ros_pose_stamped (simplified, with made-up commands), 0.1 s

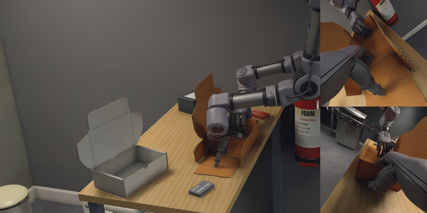R 325 -116 869, -10 32 -94, 34 90 27, 19, tips 15 30 123, 22 62 125, 5 65 125, -13 69 121, -35 79 109. L 405 119 865, 19 -3 -98, 6 100 -2, 93, tips 12 7 124, 26 -103 124, 5 -98 125, -16 -100 122, -38 -96 106. Base. Camera 166 1709 1665, 26 -91 -34, -97 -23 -11
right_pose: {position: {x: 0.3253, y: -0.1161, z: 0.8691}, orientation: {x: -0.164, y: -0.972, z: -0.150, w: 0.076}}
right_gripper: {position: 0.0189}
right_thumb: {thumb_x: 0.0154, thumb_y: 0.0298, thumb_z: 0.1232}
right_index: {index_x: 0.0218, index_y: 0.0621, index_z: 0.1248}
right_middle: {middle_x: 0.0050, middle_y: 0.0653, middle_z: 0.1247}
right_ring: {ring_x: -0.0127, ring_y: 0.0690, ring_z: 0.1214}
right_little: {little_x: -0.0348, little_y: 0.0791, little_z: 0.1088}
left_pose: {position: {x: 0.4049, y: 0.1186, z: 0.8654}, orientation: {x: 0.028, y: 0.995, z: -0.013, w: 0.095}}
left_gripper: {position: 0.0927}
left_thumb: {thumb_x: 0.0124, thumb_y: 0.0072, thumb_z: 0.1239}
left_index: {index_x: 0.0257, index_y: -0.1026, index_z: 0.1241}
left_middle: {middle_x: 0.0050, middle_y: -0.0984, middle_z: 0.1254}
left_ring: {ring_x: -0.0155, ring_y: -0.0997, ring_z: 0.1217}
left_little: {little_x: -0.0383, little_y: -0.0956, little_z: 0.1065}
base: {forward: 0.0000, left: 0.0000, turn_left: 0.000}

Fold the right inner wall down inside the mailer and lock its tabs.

right_pose: {position: {x: 0.3235, y: -0.1189, z: 0.8763}, orientation: {x: -0.174, y: -0.967, z: -0.162, w: 0.088}}
right_gripper: {position: 0.0000}
right_thumb: {thumb_x: 0.0184, thumb_y: 0.0578, thumb_z: 0.1122}
right_index: {index_x: 0.0208, index_y: 0.0471, index_z: 0.1187}
right_middle: {middle_x: 0.0050, middle_y: 0.0582, middle_z: 0.1219}
right_ring: {ring_x: -0.0128, ring_y: 0.0658, ring_z: 0.1204}
right_little: {little_x: -0.0339, little_y: 0.0755, little_z: 0.1097}
left_pose: {position: {x: 0.3987, y: 0.1186, z: 0.8509}, orientation: {x: 0.028, y: 0.995, z: -0.011, w: 0.094}}
left_gripper: {position: 0.0774}
left_thumb: {thumb_x: 0.0150, thumb_y: 0.0047, thumb_z: 0.1247}
left_index: {index_x: 0.0255, index_y: -0.0982, index_z: 0.1252}
left_middle: {middle_x: 0.0050, middle_y: -0.0979, middle_z: 0.1254}
left_ring: {ring_x: -0.0158, ring_y: -0.0998, ring_z: 0.1217}
left_little: {little_x: -0.0383, little_y: -0.0969, little_z: 0.1054}
base: {forward: 0.0000, left: -0.0001, turn_left: 0.000}
